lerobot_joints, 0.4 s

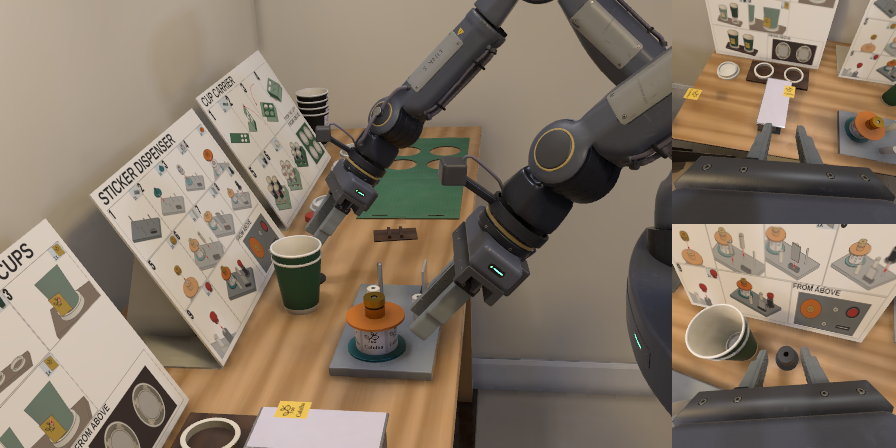R joints -8 46 -15 90 -138 -11 -65, 656 -174 886, 60 23 -77, 35 -94 0, 46. L joints 13 -3 5 132 109 -13 55, 434 292 997, 67 6 -74, 9 -100 0, 34. Torso joints 493. Base. Camera 349 1086 1444, 19 -90 -39, -98 -18 -7
{"right_j1.pos": -7.8, "right_j2.pos": 45.8, "right_j3.pos": -14.8, "right_j4.pos": 89.6, "right_j5.pos": -138.5, "right_j6.pos": -10.7, "right_j7.pos": -64.7, "right_grip.pos": 42, "left_j1.pos": 12.5, "left_j2.pos": -2.6, "left_j3.pos": 4.5, "left_j4.pos": 132.2, "left_j5.pos": 108.5, "left_j6.pos": -12.9, "left_j7.pos": 55.1, "left_grip.pos": 31, "t1.pos": 492.6, "forward.pos": 0.0, "left.pos": 0.0, "turn_left.pos": 0.0}

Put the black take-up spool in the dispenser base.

{"right_j1.pos": -3.1, "right_j2.pos": 51.2, "right_j3.pos": -9.6, "right_j4.pos": 86.5, "right_j5.pos": -137.5, "right_j6.pos": -7.2, "right_j7.pos": -68.0, "right_grip.pos": 42, "left_j1.pos": 12.5, "left_j2.pos": -2.6, "left_j3.pos": 4.5, "left_j4.pos": 132.2, "left_j5.pos": 108.5, "left_j6.pos": -12.9, "left_j7.pos": 55.1, "left_grip.pos": 31, "t1.pos": 492.7, "forward.pos": 0.0, "left.pos": 0.0, "turn_left.pos": 0.0}
